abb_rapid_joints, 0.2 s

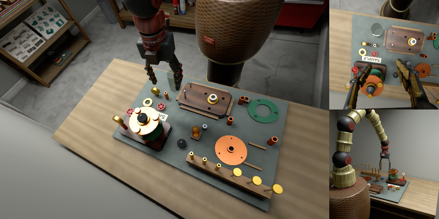R joints -11 16 34 94 -1 36 -19, 562 102 239, 0 -1 -100, -52 86 -1, 77. Torso joints 414. Base. Camera 753 421 668, -22 -47 -85, -72 67 -19
MoveAbsJ [-11.0,16.3,33.9,94.1,-0.9,35.7,-19.5], vmax, fine, tool0;
g_MoveTo 77.3;
Set_torso [413.5];
Set_base [0.0,0.0,0.0];

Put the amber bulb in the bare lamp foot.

MoveAbsJ [-15.3,19.8,33.7,91.0,-0.2,35.5,-25.3], vmax, fine, tool0;
g_MoveTo 46.6;
